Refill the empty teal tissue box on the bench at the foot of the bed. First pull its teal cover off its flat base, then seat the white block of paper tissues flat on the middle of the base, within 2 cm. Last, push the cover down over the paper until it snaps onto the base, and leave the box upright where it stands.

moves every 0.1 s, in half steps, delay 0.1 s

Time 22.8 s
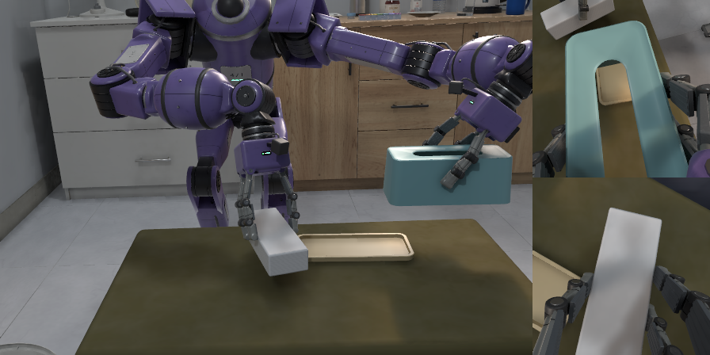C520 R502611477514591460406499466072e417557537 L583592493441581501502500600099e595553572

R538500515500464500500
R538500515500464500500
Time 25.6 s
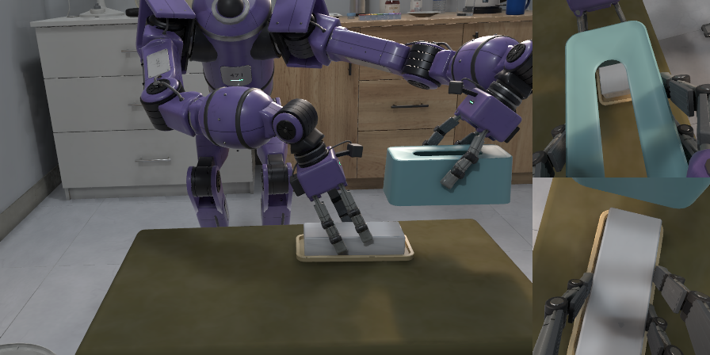C520 R539621491542591498497500400072e443565540 L583592493441581501502500600099e595553572

hold
R500502500501500502532
hold
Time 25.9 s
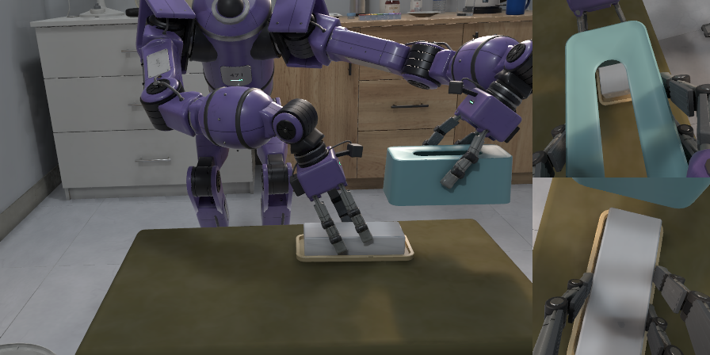C520 R539621491542591498497500400072e444565540 L583592493441581501502500600099e595553572

hold
hold
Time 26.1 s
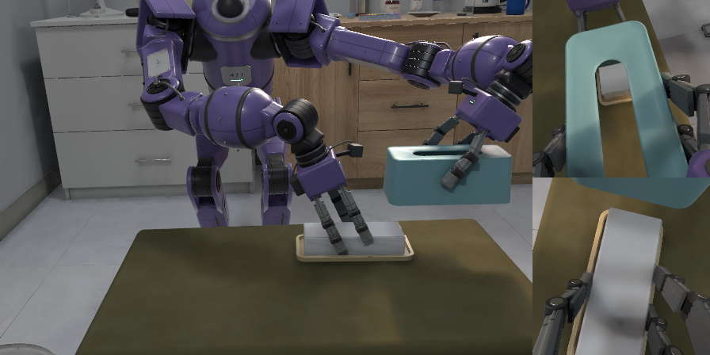C520 R539621491542591498497500400076e444565540 L583592493441581501502500600099e595553572

hold
R500498500
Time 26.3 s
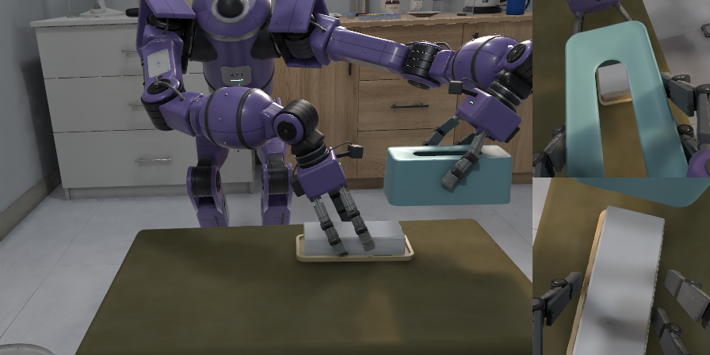C520 R539621491542591499497500400104e444564540 L583592493441581501502500600099e595553572

R496490499500500500506
R487472500
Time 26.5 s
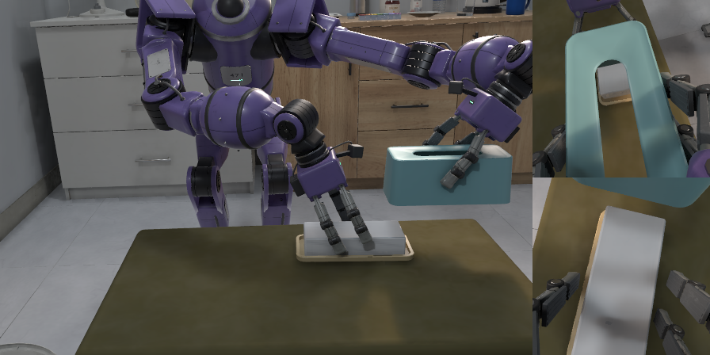C520 R538620491542591499497500400109e443564540 L583592493441581501502500600099e595553572

R473452502499500498509
R459442504501498496500
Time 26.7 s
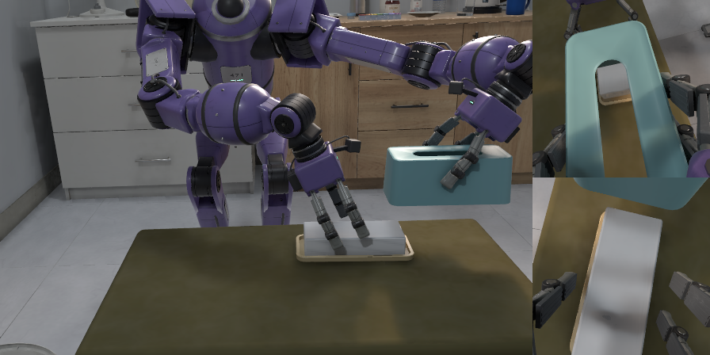C520 R536615491542591498497499400116e439563539 L583592493441581501502500600099e595553572

R437448505502498493506 L489500499
R415464510502500487500 L472502498
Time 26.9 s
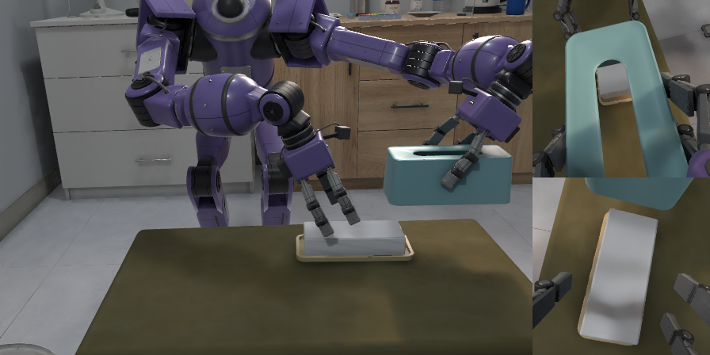C520 R529609492544590498497500400122e431562538 L582592493441581501502500600099e595553572

R399480513500500481503 L448504495
R395484514500500479500 L425506494
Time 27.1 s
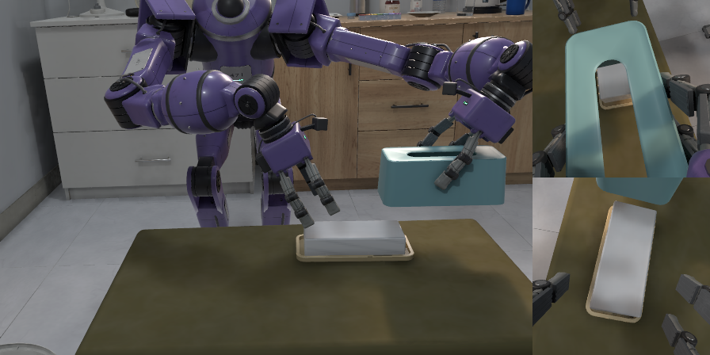C520 R521607492549587498497499400123e424563538 L578592493441581501502500600099e595554573

R399484513500500481500 L414508494
R403486512503498482500 L412508494
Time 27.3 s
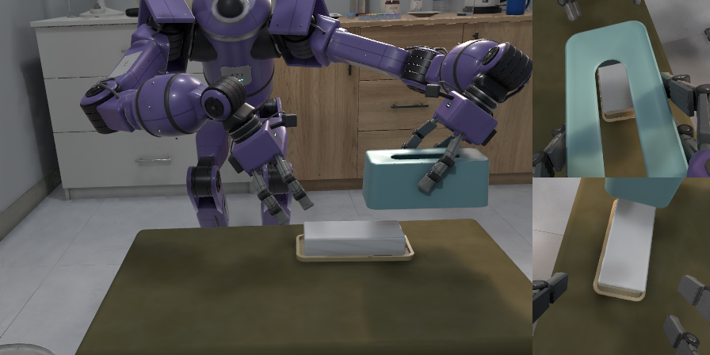C520 R507604494557582497496499400125e404567543 L567593492442581501502500600099e595558574

R418490511503498484503 L425506494499502503500
R440492509500500487500 L446504496
